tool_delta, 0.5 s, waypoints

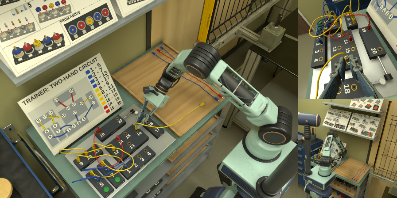R -32 1118 709, -51 69 -51, -70 0 71, 13. Base. Camera 1208, 1 80 61, 100 -1 0

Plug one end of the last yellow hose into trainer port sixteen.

R490500510500500500488 B500500500
